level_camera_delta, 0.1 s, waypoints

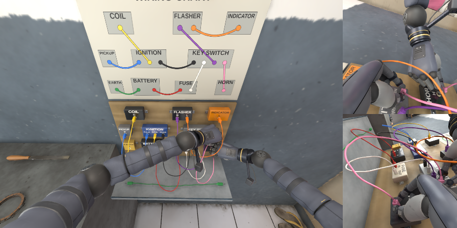R 223 626 457, -27 73 63, -92 -38 4, 0, tips 14 38 125, 16 59 127, 7 45 63, -10 43 56, -22 41 51. L 196 510 454, 23 74 63, -94 34 -6, 0, tips 7 -36 125, 18 -55 127, 7 -45 63, -10 -43 56, -22 -42 51. Base. Head 0 39. Camera 742, 0 62 78, 100 0 0

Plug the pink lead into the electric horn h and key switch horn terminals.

R500500501500499500501t502513495i502486495m500500500r499500501l500500500 L498502504501501500500t508484495i500516494m500500500r500500500l501501501 B500500500
